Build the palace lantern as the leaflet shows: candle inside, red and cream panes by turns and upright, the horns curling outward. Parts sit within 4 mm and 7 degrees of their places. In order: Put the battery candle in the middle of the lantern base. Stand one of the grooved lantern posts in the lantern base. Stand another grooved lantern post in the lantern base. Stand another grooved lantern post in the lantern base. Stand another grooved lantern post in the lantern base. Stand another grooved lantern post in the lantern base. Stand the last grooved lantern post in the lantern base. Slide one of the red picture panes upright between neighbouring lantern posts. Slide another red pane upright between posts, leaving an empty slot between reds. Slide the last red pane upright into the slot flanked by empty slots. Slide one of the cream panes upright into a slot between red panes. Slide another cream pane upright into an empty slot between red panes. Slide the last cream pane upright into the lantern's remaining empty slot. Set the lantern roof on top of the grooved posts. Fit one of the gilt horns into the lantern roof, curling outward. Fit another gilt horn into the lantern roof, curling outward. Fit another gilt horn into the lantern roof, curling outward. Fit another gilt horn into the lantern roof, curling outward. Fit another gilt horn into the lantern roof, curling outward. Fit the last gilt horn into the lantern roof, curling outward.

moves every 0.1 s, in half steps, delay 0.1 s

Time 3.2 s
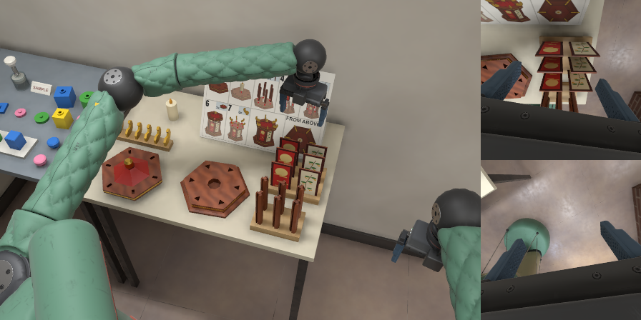C551 R592724365500600500587500451110e579688240 L540744496500600500587500451110e415708488

L485500505500500500460
L469506515500500500460
L443514532500500500462
L421522544e439522525
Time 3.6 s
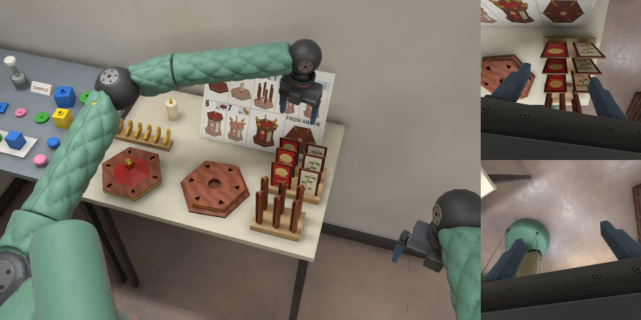C551 R592725365500600500587500451110e579688240 L534746499499600500587500451069e409709490

L406526552e426522527
L403526552e423524524
L403528552e423528521
L404528553e423528518
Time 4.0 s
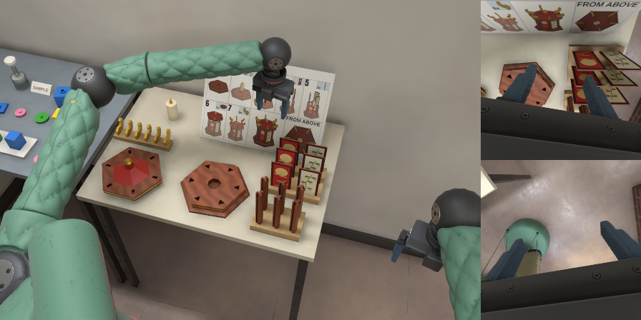C551 R592724365500600500587500451110e579689240 L514752510500600500587500451069e389713496

L403528555e426528515
L403528555e424526511
L400530555e424526508
L399530553e424526506
